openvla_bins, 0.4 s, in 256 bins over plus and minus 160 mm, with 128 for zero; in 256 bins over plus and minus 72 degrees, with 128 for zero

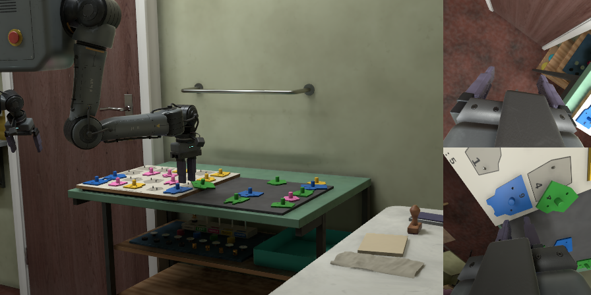R -114 102 2129, 3 99 16, 70 -13 70, 30. L -745 2 2479, 9 82 56, 99 -1 -14, 94. Base. Camera 503, -3 -99 -16

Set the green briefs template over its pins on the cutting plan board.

208 133 82 129 155 133 82 128 128 128 128 128 128 254 128 128 128
